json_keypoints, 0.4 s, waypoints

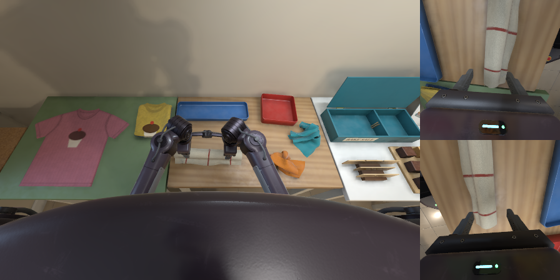R 427 -79 91, 14 0 -99, 99 -5 14, 76. L 435 100 91, 14 -1 -99, -99 5 -14, 76. Base. Head 0 62. Camera 119 0 756, 47 0 -88, 0 -100 0
{"right": {"points": [411.1, -79.0, 209.7, 380.1, -77.2, 84.4, 474.6, -81.6, 97.3]}, "left": {"points": [418.8, 100.7, 210.1, 387.6, 102.2, 84.8, 482.4, 97.7, 97.8]}, "base": [0.0, 0.0, 0.000], "head": [0.000, 1.082]}

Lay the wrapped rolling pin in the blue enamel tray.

{"right": {"points": [420.0, -80.9, 195.3, 380.2, -79.1, 72.4, 475.5, -83.5, 78.7]}, "left": {"points": [426.6, 98.5, 195.7, 386.8, 101.1, 72.8, 482.2, 96.5, 79.1]}, "base": [0.0, -0.1, 0.000], "head": [-0.001, 1.081]}
